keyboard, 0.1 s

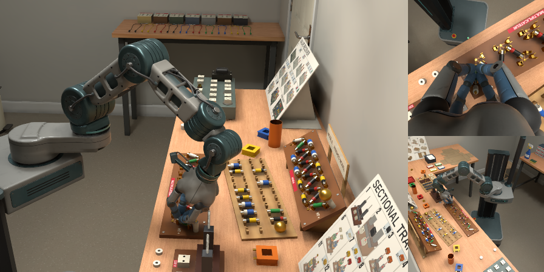R -48 743 1054, -38 89 24, 91 32 26, 7, tips 0 -13 158, 13 0 158, 0 13 158, -13 0 158. Base. Camera 794, 1 44 90, 100 -1 0

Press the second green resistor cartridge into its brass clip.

> d7 r20 k1 e2 l1 z30 ring 1 0 0
